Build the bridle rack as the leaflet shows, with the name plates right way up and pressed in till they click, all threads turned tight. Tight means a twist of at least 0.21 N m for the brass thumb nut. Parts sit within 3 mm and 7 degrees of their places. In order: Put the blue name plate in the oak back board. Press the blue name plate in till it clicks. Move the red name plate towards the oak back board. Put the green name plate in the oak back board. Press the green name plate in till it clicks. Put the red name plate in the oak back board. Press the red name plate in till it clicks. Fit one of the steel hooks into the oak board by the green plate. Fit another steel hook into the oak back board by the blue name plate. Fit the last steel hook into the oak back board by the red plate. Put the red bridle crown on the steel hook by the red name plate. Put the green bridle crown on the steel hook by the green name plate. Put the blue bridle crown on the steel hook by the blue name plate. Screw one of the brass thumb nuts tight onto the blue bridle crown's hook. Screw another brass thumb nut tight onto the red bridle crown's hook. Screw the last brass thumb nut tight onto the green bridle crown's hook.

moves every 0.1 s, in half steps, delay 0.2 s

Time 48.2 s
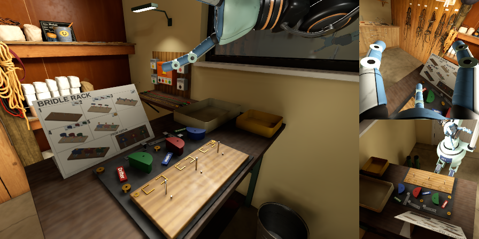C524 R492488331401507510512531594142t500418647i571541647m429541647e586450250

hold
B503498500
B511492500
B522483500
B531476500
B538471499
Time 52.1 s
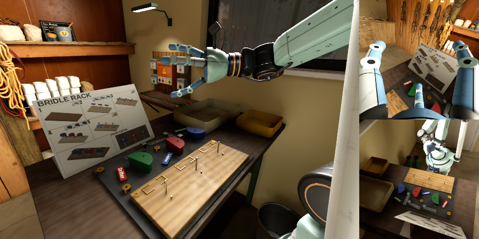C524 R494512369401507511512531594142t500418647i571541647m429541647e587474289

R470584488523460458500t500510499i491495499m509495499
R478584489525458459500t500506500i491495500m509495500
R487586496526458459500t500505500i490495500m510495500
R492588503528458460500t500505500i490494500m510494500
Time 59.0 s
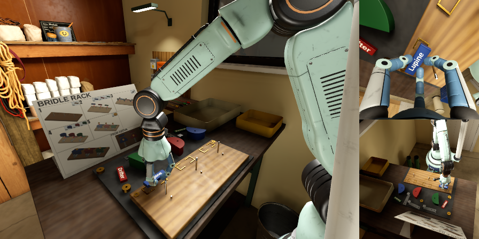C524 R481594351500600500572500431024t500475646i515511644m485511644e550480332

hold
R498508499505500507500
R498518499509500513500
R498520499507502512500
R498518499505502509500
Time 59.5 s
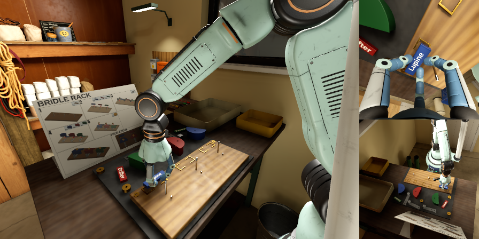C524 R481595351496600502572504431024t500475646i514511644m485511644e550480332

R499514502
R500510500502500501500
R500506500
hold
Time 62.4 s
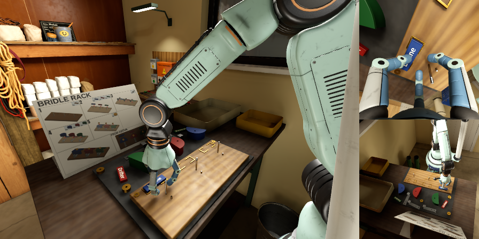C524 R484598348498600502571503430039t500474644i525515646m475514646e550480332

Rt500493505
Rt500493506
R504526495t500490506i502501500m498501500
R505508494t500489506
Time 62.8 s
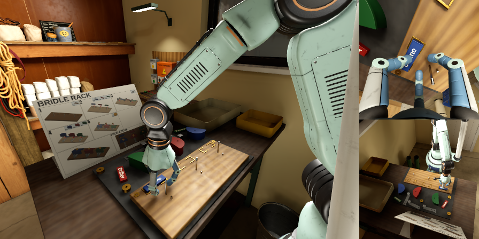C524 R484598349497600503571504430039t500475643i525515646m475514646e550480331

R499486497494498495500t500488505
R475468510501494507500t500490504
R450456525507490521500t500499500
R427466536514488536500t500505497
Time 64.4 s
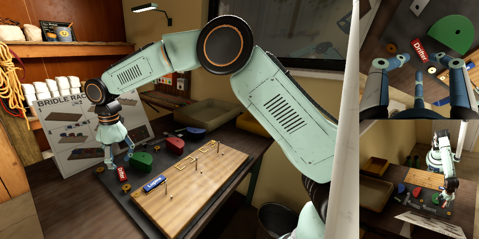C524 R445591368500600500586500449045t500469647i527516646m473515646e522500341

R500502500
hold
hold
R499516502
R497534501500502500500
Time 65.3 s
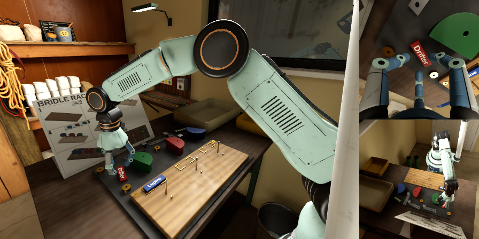C524 R444597368500600500585500448045t500469647i527516646m473515646e521502341

R500518500
hold
R500500500
hold
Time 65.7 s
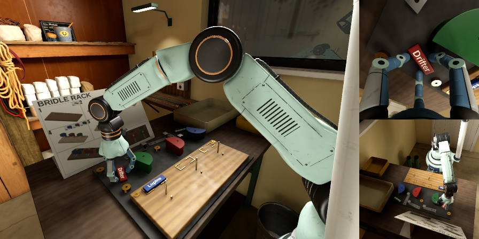C524 R445604368500600500585500448045t500469647i527516646m473515646e519504342

Rt500506499i497498500m504498500
hold
Rt500506500m504498500
Rt500504500i497498500m504498500
Ri497498500m504498500
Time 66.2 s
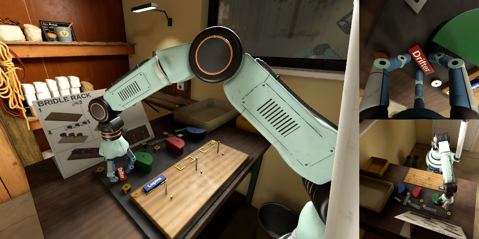C524 R445604368500600500585500448039t500473646i525515646m476514646e519504342

hold
Ri499499500m501499500
Rt500504498i495497498m505497498
Rt500508497i491495496m509495496
Rt500508497i489494495m510495495
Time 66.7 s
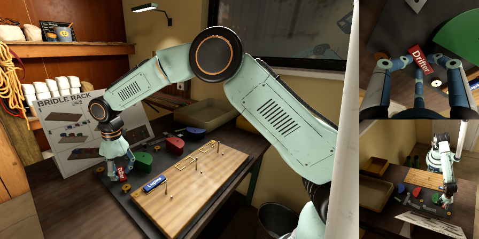C524 R445604368500600500585500448033t500477646i523513646m479512647e519504342

R500496500t500507498m509496496
R502474501500502500500t500506498
R504448500501510503500i490493496
R517426502503534508500t500504499m507499498
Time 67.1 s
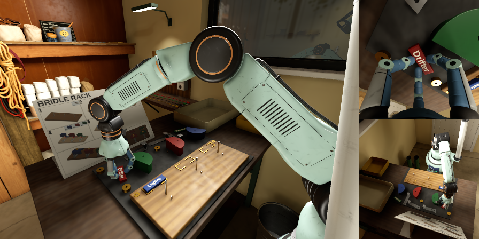C524 R445603368500600500585500448022t500483644i520512645m485506644e519504342

R533418505502562514500
R546432507502582523500i491495497m506500498
R550454507501594530500t500502499i494496498m504502499
R550472507498598532500t500499500i495498499m502503500
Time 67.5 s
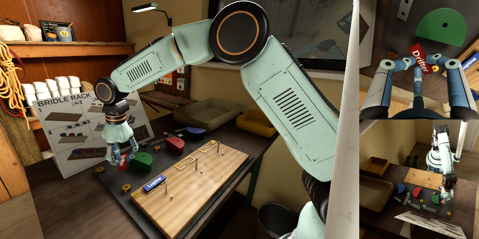C524 R449587369492600503563507423021t500484645i520512645m485505644e528495340

R550482507492598534500i497498499m501504500
R553490506487598536500t500498501i498499500m500505501
R553496506484596537500t500498501i499499500m499504501
R552500508479596534500t500498501m499503501
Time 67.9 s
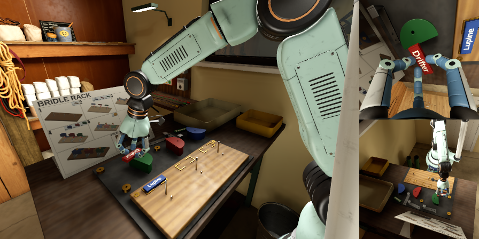C524 R460582370473595513493512401023t500482645i520512646m484507645e546482335

R549502508473594532500i499499500m499502501
R549504508470594530500t500497501i499499501m497502501
R552506508467594526500
R552510508463594522500
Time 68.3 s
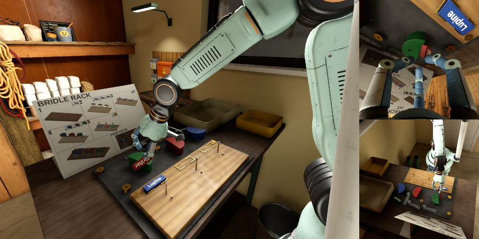C524 R470581372461590522430487430025t500480646i520512646m483510646e560477330

R549510508461594516500t500499500
R547510509458594508500
R547512509456596503500
R547514509459596498500
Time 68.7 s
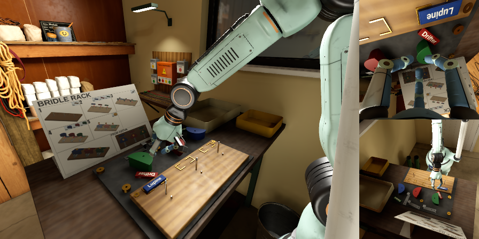C524 R482583374464590524407463498028t500478647i519511647m481511646e566475328

R547516509461596492500
R546516511463596489500
R546516511466596488500
R547518509471598486500
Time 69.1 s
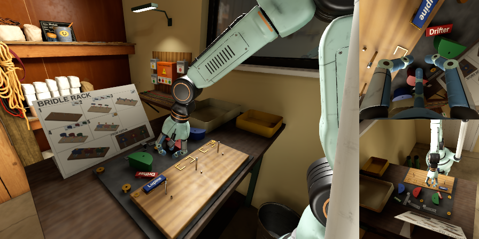C524 R492587376480597515432475569028t500478647i519511647m481511646e566475329

R547520509478600487500
R542518509484592488500
R537516507489578490500
R522514504495546496500
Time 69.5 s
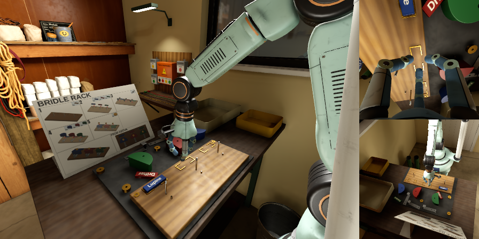C524 R503591377496600503495497600028t500478647i519511647m481511646e562477332

R508512502
R500508500500502500500
hold
hold
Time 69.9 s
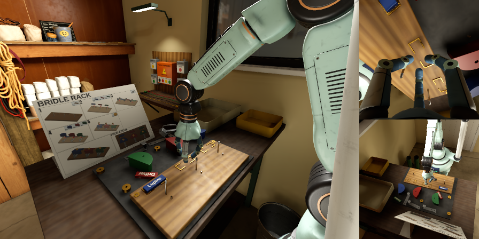C524 R507593378500600500524500597028t500478647i519511647m481511646e561478334

R500500500
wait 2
R498488517502502501500t500492500i507504500m493504500
R498476537505504504500
R498476564512506512500
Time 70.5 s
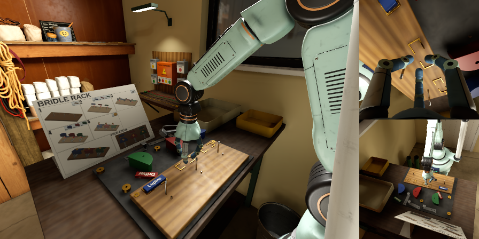C524 R507593378500600500524500597028t500478647i519511647m481511646e560478334

R496482585522510519500
R496488596527510522500t500499500
R494492604529512523500
R493494606523512518500
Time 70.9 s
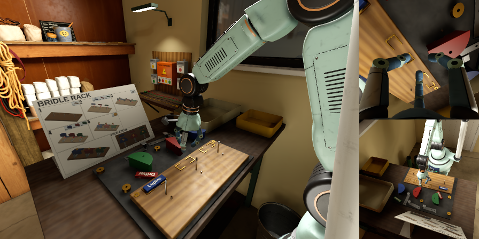C524 R506589394490599512530492595044t500470647i526515647m474515646e562477335

R492494607514512511500
R491496609504512502500
R490498611494512495500
R490502613482512487500
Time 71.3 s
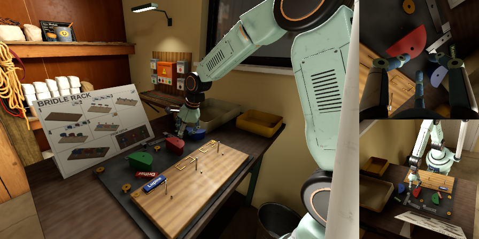C524 R504587417481595525539484591044t500470647i526515647m474515646e560480340

R490502611475512483500
R490506602473510482500
R492508590477508484500
R495510564483506489500
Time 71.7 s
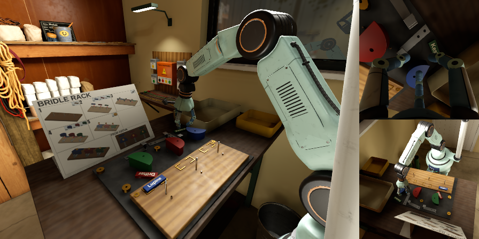C524 R503588440492599511546493589044t500470647i526515647m474515646e550493359

R497512543492506494500
R498510521
R499510506500500500500
hold
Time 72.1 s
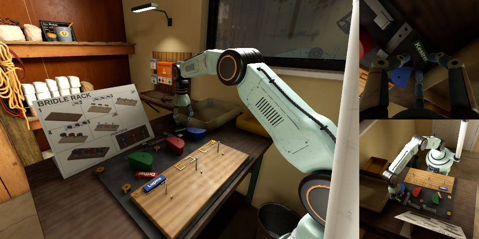C524 R502590452500600500550500587044t500470647i526515647m474515646e543512376

R498504499
R498502499
hold
hold
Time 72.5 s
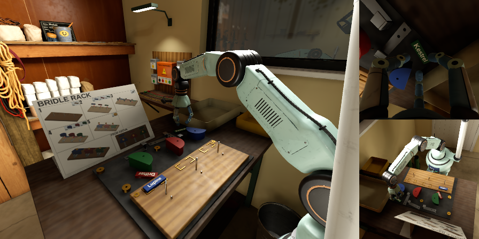C524 R502591453500600500549500587044t500470647i526515647m474515646e543514377

R503518499
R504536500500502500500
R504544500
R502542501
R500538500
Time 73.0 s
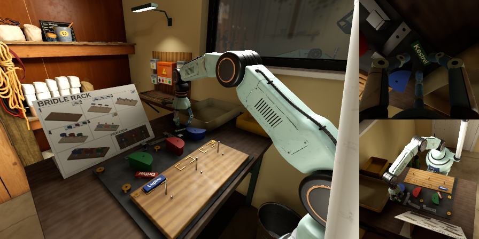C524 R502595452500600500550500587044t500470647i526515647m474515646e543514378

R500532500
R500520500
hold
hold
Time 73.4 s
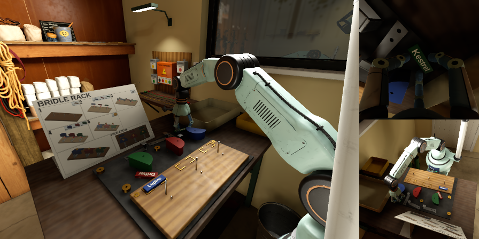C524 R503603453500600500550500587044t500470647i526515647m474515646e542516379

Rt500505500i495497500m504498500
hold
Rt500505500m504498500
Rt500504500i496498500m504497500
Rt500502499i497498498m502499499
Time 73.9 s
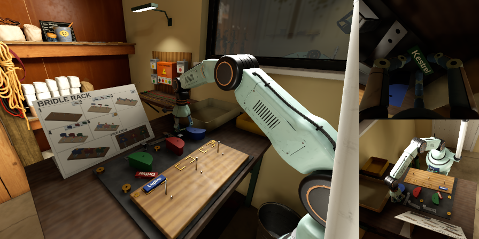C524 R503604453500600500550500587038t500473647i523513647m476514646e542517379

Rt500505498i493496497m506497498
Rt500507497i489493495m509495496
Rt500507497i489493495m510495496
R500496500t500508498i488492495
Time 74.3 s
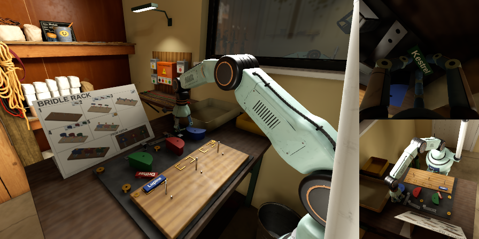C524 R503604453500600500550500587032t500476646i521512646m479512646e542517379

R501474498m508499498
R503446495502500501500t500506498i487492495m507500498
R511420481509498504500i488492495
R520408468518494509500
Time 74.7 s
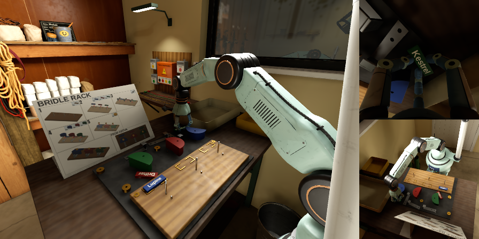C524 R503600452500600500550500587028t500479646i521512646m482509645e542516378

R531428450531492515500m507501498
R539456439541490520500
R546472429543488521500
R555490414537486516500
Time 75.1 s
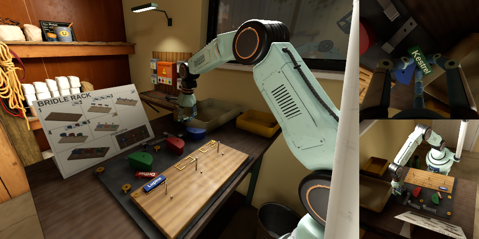C524 R507584445490598518547488588028t500479646i521512647m482509645e550497364

R561508403526486506500
R562524401498486490500i488491495m508501498
R559532406471484477500
R555536420452486470500
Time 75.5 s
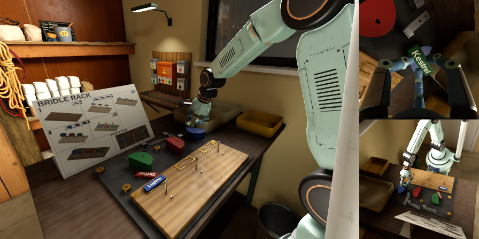C524 R519583426479590539539471587028t500479646i521512647m482510645e563479340

R548536430447488467500i487493495m506496497
R535530446459490475500
R523524462474494485500
R511518481487496494500
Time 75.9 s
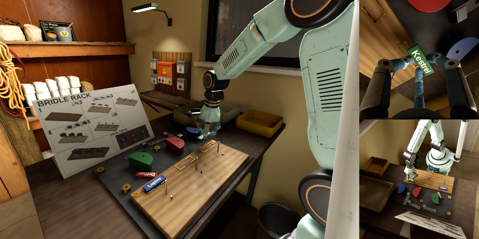C524 R530590409496600508526493596027t500479645i522512647m482509645e564478338

R503512495i489492494m508500497
R500506500498500499500
R500504500
hold
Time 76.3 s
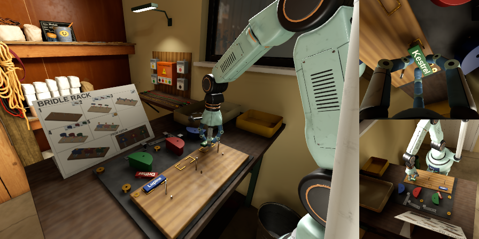C524 R532593405500600500523500597027t500479645i521513647m482508645e563479341

hold
hold
R500510500504498506500
R502520501506496510500i489492495m507501498
R502522501507496508500
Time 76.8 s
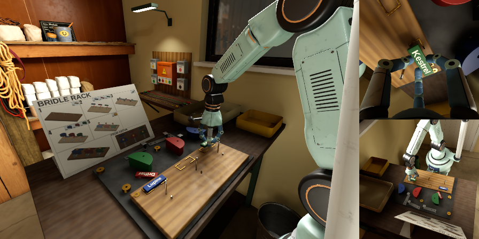C524 R533594405500600500523500597027t500479645i521512647m482508644e563480342

R502520501506498505500
R502516501
R500510500
R500506500
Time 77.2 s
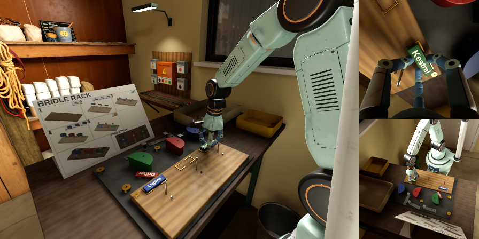C524 R533598405494600505521497598027t500479645i521512647m483508644e563479342

hold
hold
Rt500502499i494495498m503500499
Rt500500501i499500500m500499500
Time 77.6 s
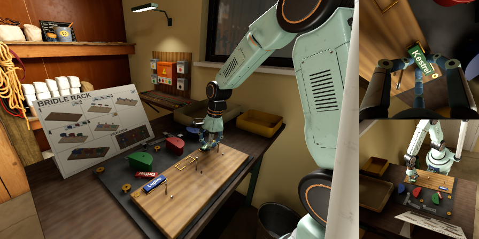C524 R533599405494600505521497598026t500480645i522512647m483509644e563480342

Rt500498500i502501500m498501500
Rt500495500i503502499m496503500
hold
hold
